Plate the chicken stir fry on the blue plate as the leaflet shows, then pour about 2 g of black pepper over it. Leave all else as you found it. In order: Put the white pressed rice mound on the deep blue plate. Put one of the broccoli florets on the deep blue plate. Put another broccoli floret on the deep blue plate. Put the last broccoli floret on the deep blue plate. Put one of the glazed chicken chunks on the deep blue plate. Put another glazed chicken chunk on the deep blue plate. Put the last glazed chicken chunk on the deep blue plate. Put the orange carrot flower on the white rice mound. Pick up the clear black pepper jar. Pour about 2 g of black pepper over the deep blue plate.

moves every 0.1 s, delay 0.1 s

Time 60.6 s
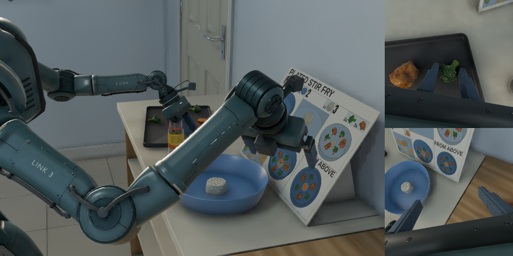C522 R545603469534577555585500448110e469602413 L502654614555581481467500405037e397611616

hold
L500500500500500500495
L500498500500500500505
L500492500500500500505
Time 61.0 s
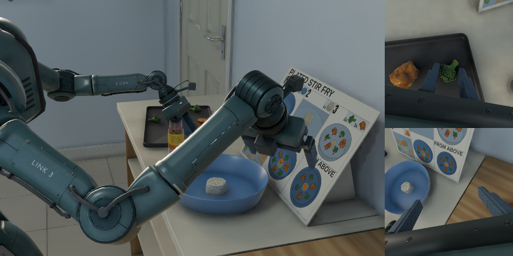C522 R545603469534577555585500448110e469602413 L502654614555581481467500405035e397611616

L500482500
L500470500500500500505
L500463500
L500466500
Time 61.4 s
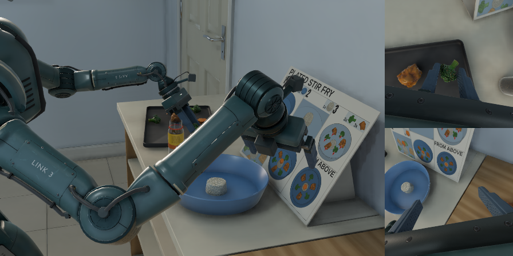C522 R545603469534577555585500448110e469602413 L502643614555581481468500405035e398607619

L500475500
L500486500
hold
hold
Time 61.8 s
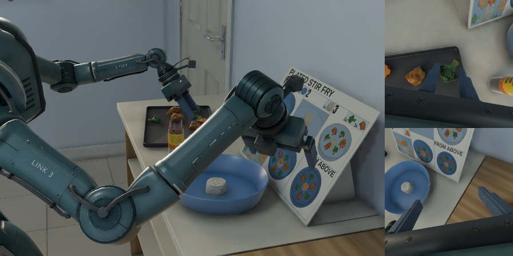C522 R545603469534577555585500448110e469602413 L502636614555581481468500405035e398605620

L500500500
L501499498
L507496491e509503495
L515492482
L523487471
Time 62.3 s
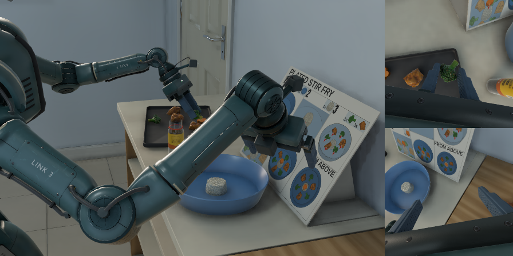C522 R545603469534577555585500448110e469602413 L506634609555581481468499405035e402606618

L527484461
L527484453501500500500
L523487449
L517490446
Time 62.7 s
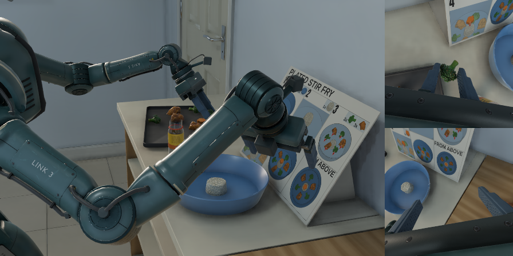C522 R545603469534577555585500448110e469602413 L516628592555582481468500405035e415605611

L510494444
L501499443
L494504443
L486509445499500500500e505516483
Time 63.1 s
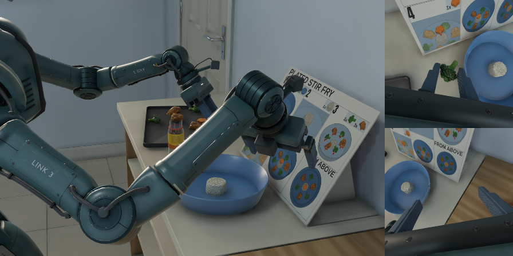C522 R545603469534577555585500448110e469602413 L517627568555581482468501405035e421607604

L480512447
L476516449
L475521454
L479530463
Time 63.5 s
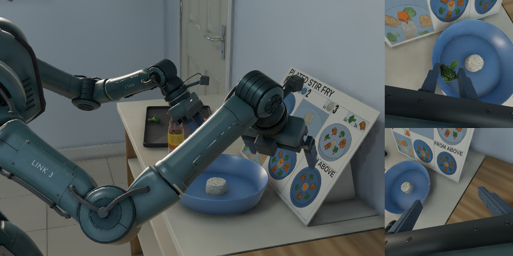C522 R545603469533577555585500448110e469602413 L508634547555581481468500405035e421615598

L485537474
L492539486
L497534495
L499526499
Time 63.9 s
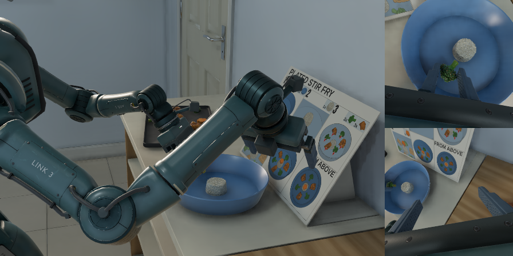C522 R545603469534577555585500448110e469602413 L504649540555581481468500405035e416621594

L500517500500500500513
L500508500
L500503500
hold
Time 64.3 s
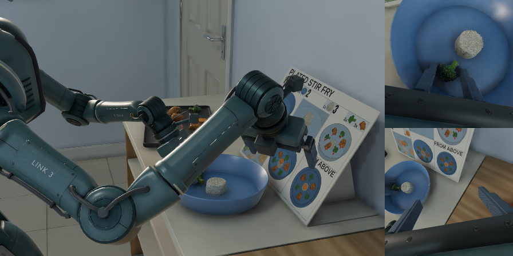C522 R545603469534577555585500448110e469602413 L504654540555581481468500405048e415623594

hold
hold
L497490501
L493479503500499500500
L490466505500498500500
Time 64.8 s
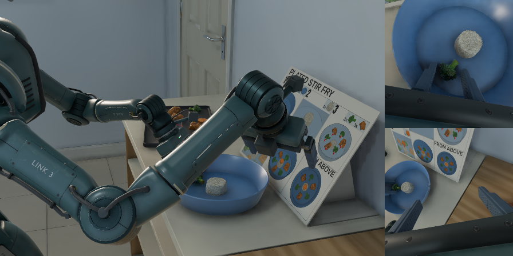C522 R545603469534577555585500448110e469602413 L502648540555581482469500405048e415622595

L488459508500498500506
L487455515500498500500
L487455523500497501500
L487455529
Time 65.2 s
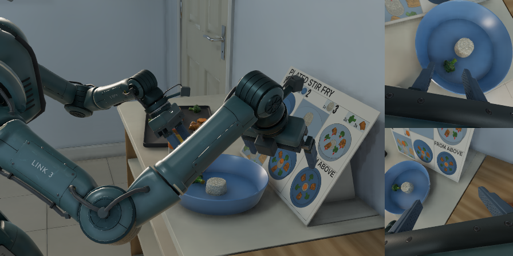C522 R545603469533577555585500448110e469602413 L497631546556581483472500404054e416616601

L488458532500498500500
L489459535500497500500
L490460535
L489460536501498500500
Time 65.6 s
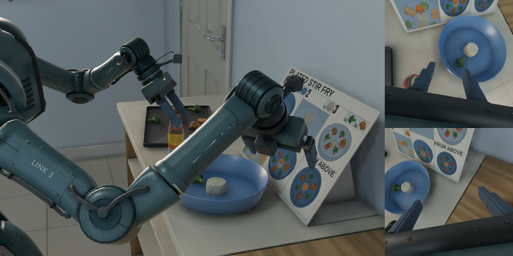C522 R545603469533577555585500448110e469602413 L492611562556581485475500403054e413608610

L489463537501497500500e492483516
L488466540500497500500
L487468543500497501500
L486473546500496501500
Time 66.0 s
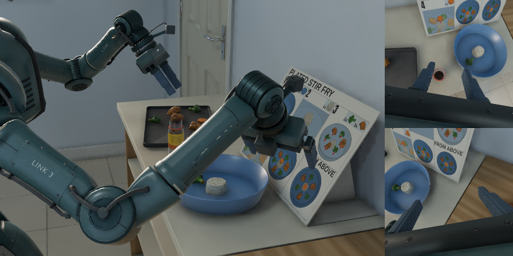C522 R545603469533577555585500448110e469602413 L487597579557581488479500402054e408600617

L486479547500496500500
L484488550500496500500
L484496552500496500500
L485505551500496500500
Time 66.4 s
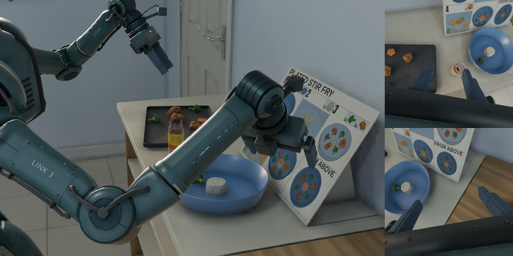C522 R545603469533577555585500448110e469602413 L481592598557581491485500401054e396595625

L485514550500496500500e460500510
L485522547500497500500e460500507
L486528545500497500500e461500505
L487533542500497500500
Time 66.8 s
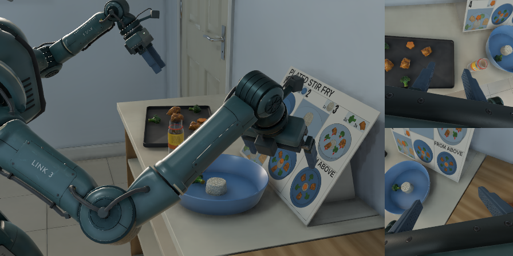C522 R545603469534577555585500448110e469603413 L474602620558581493490499401054e379595628

L488536539500497500500
L489539537501496500500
L490541535
L490542534500497500500
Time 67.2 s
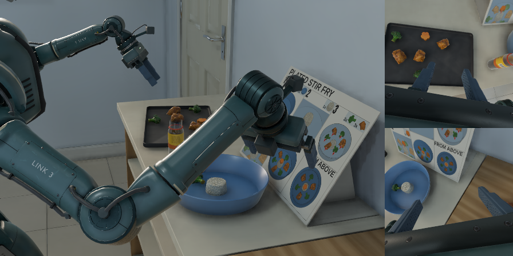C522 R545603469534577555585500448110e469603413 L469619636558581496493500400054e366595628

L490542534500497500500e487509495
L490541533500497500500e491512494
L490539531500497500500e495511495
L492531524e497510496
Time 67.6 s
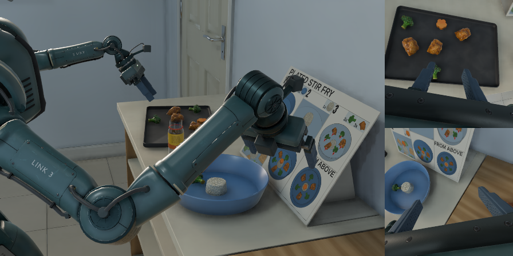C522 R545603469533577555585500448110e469602413 L464636649558581498498500400054e362599626

L495522517
L498510508
L499503502500499501500
hold
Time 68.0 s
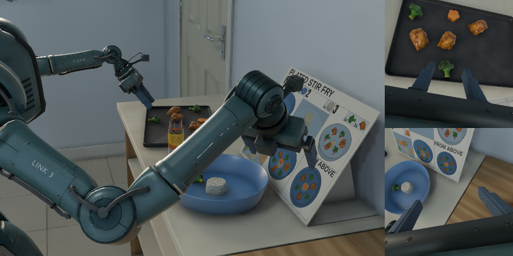C522 R545603469534577555585500448110e469603413 L463639652558582499498500400054e362601625

hold
L504510500
L507520501
L510527501
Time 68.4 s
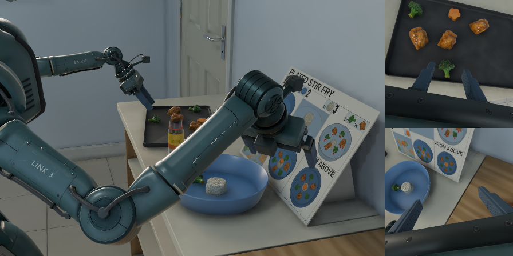C522 R545603469534577555585500448110e469603413 L465645652558582499498500400054e364603625

L510527501
L508522500
L505515500
L502508500
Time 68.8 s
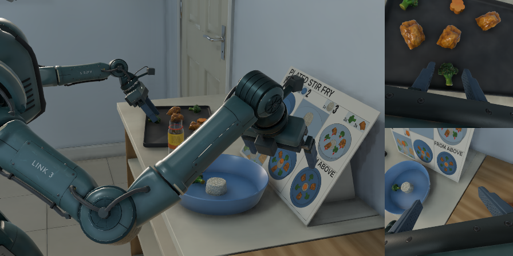C522 R545603469534577555585500448110e469603413 L468653652558582499498500400054e368608623

hold
hold
L500500500500500499495
hold
L500500499500500500495
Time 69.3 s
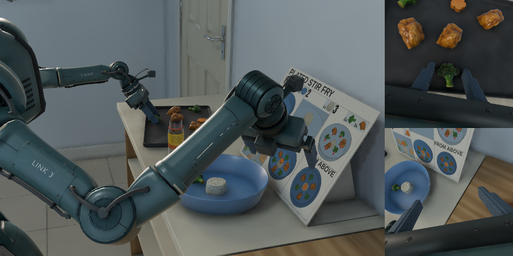C522 R545603469534577555585500448110e469603413 L468654652558581499498500400049e368608622

L500500499500500500495
L500500500500500500495
L500500501500500500495
L500500500500500500495
